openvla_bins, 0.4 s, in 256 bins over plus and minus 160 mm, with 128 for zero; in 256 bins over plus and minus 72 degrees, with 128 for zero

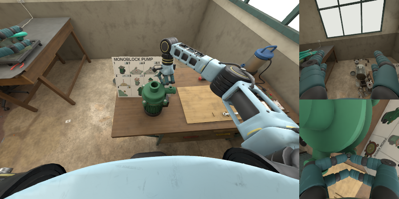R 96 -93 624, 1 76 65, -38 -59 71, 4, tips 19 -11 110, 19 10 107, -19 7 107, -19 -7 108. L -456 -192 295, -12 -80 59, 98 -2 18, 112, tips 19 66 131, 19 -66 131, -19 -66 131, -19 66 131. Base. Camera 674, 0 -53 -85

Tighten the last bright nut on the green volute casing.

120 124 133 128 72 81 16 128 129 128 128 127 128 128 131 129 128 126 128 128 128 128 128 128 128 255 128 128 128 128 128 128 128 128 128 128 128 128 128 128 128
